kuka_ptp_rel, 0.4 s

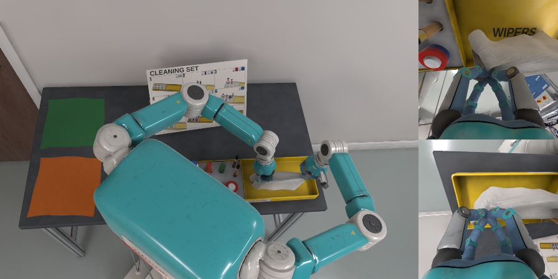R joints 66 49 -69 82 88 -81 -42, 500 -236 933, -9 10 -99, 6 99 10, 0, tips 0 -9 120, 6 0 118, 0 4 118, -6 0 119. L joints 83 9 -83 78 -93 66 81, 384 -112 932, -6 -23 -97, 100 -6 -4, 3, tips 0 9 120, 10 0 120, 0 -8 120, -5 0 118. Torso joints 522. Base. Camera -219 -175 2167, 43 23 -87, 59 -80 8

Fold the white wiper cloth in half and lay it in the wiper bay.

R: PTP_REL {A1 1.49, A2 3.74, A3 1.88, A4 4.61, A5 2.23, A6 -3.11, A7 1.62}
L: PTP_REL {A1 2.34, A2 0.88, A3 3.04, A4 2.11, A5 3.10, A6 2.23, A7 1.27}
L: GRIP(0.0)
